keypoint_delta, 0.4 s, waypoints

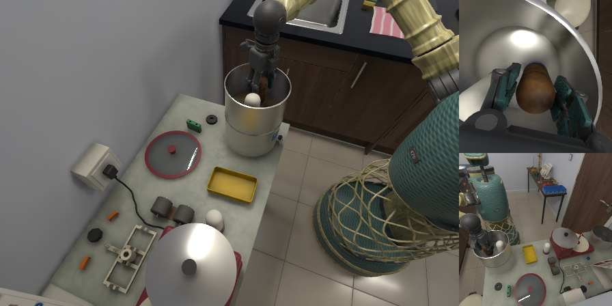R 108 564 638, 0 100 0, 78 0 63, 58. Camera 805, 0 85 53, 100 0 0

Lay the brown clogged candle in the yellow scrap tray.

R500499500522501504479501496
